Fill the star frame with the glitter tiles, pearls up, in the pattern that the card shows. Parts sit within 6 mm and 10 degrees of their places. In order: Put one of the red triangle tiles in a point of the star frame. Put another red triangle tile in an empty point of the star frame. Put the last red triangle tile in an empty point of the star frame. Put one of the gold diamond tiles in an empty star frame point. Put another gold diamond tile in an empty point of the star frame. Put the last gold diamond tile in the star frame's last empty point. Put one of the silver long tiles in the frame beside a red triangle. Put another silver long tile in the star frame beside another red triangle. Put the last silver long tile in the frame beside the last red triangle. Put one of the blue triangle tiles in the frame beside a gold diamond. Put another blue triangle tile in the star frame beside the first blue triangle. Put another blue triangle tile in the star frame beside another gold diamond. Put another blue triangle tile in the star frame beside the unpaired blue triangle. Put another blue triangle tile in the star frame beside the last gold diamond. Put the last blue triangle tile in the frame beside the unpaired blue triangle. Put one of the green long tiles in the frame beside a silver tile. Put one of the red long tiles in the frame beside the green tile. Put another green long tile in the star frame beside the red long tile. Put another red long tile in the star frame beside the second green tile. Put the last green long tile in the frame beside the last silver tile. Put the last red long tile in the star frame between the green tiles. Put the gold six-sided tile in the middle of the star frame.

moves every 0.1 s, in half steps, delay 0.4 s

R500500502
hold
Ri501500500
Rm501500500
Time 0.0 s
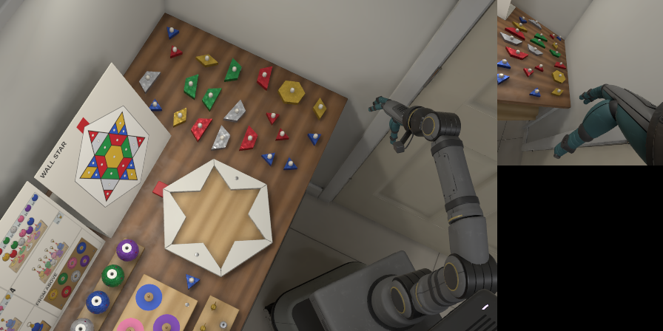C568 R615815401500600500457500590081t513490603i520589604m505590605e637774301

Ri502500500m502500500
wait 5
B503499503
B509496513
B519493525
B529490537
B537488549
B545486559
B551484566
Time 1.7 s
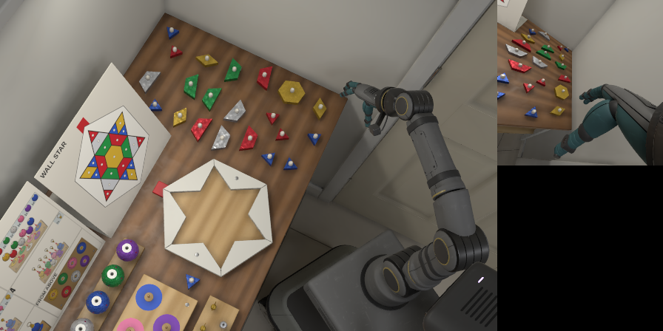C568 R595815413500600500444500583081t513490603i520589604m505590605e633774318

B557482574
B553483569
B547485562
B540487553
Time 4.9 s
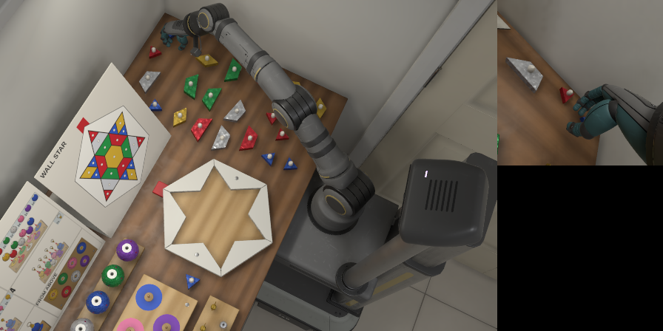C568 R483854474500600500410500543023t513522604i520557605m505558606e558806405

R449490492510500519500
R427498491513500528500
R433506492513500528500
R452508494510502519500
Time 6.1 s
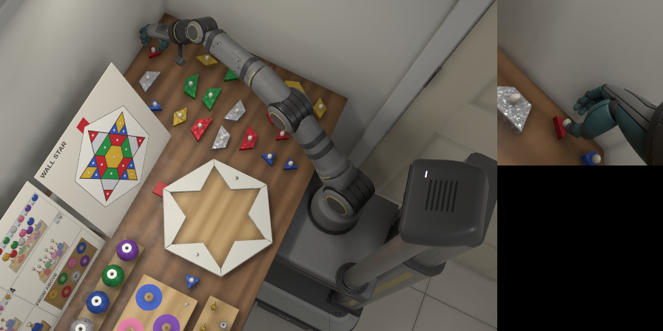C568 R468854473481598509412479543025t513521604i520558605m505558605e555807404

R500518500t500504500i500496500m500496500
R500510500t500504500m500496500
Ri500496500m500496500
Rt500504500i500496500m500495500
Rt500504500i500496500m500495500
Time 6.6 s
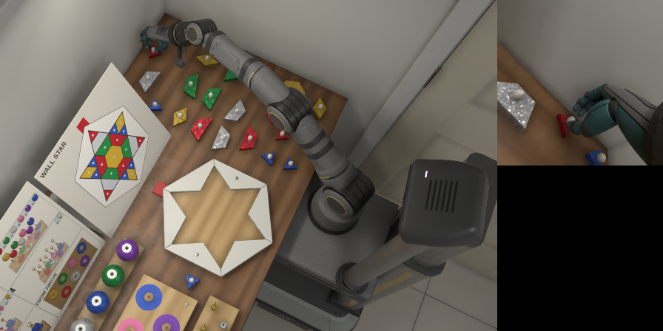C568 R468857473482598508412480543017t513525604i520555605m505555605e555808404

Rt500501500i500496500m500499500
Rt500499500i500496500m500501500
Rt500504499i500499500m500498499
Rt500509497i499499499m500495498
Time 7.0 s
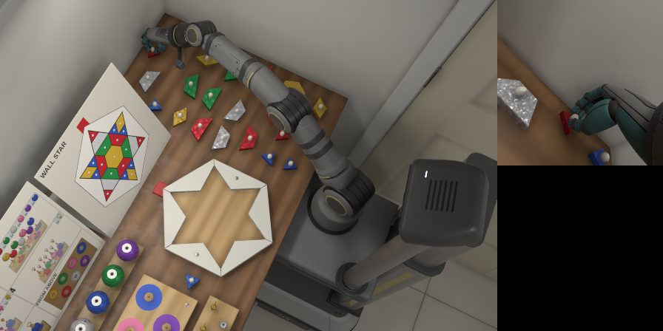C568 R468858473482598508412480543009t513529604i520550605m505550605e555809404

hold
Ri499497498m500495498
hold
R502498500
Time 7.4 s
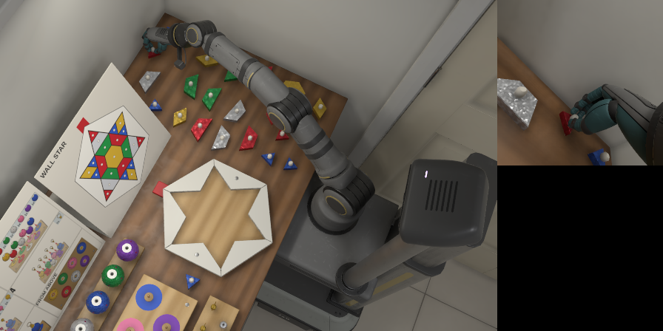C568 R468858472482598508412480543007t513529605i520547606m505550606e555809404

R502490500i500497499
R500480500
R500466500
R500456498500498500500
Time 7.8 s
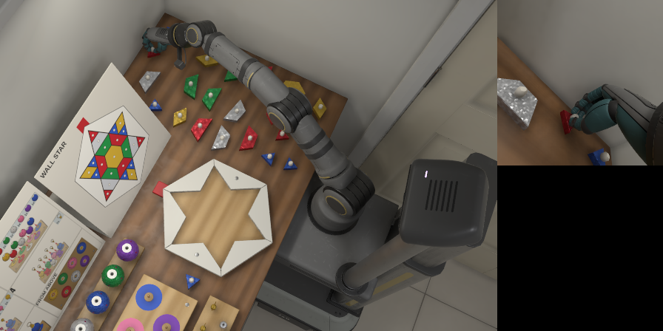C568 R468858472482598508412480543005t513531604i520548605m506549605e555809404

R505452491
R511454477500494500500t501508498m499495498
R522464450500490500500
R534474424500484500500
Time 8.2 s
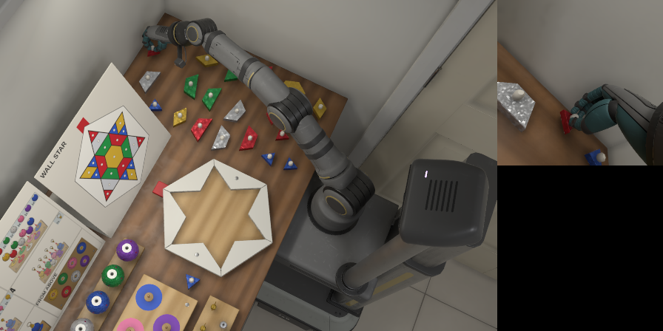C568 R468855473482598508412480543005t513531604i520548605m506549605e555808404

R548482393498478500500t500509497i499497499m500494498
R554488372498472498500t500510497i499496499
R558494358498470498500
R555496352499468496500m500494497
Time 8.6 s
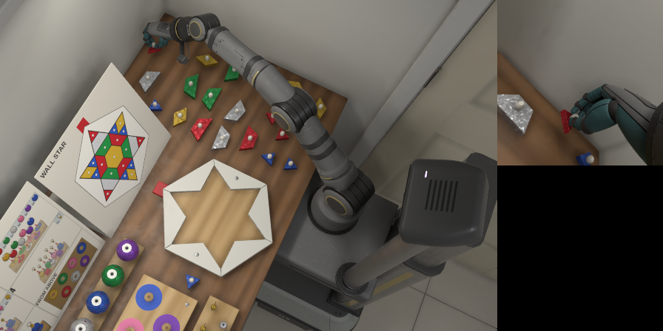C568 R470847468482598508410480540004t514531604i520548605m505548605e558802401

R549498349499468496500
R543498348499468496500
R535500347496468498500
R529500346496470498500
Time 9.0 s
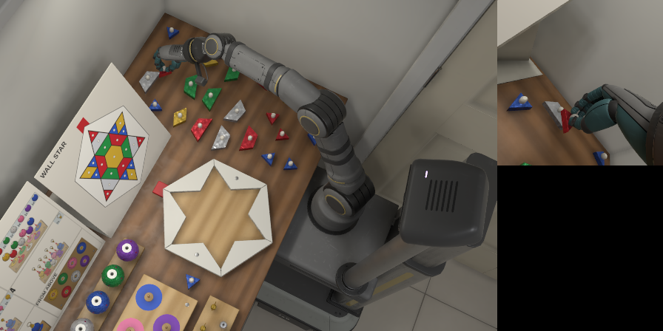C568 R479845447480598505405480525004t514531604i520548605m505548606e571785391

R521502345498470498500
R518504343499468496500
R511506344499468496500
R507508350498470498500
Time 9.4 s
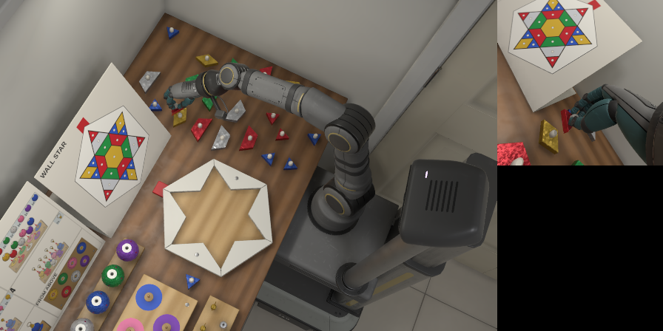C568 R487845419481598501402481506004t514531605i520547605m505548605e583777378

R503508365498474498500
R502510385498478498500
R500508419498484498500
R500506452498490500500t499510496
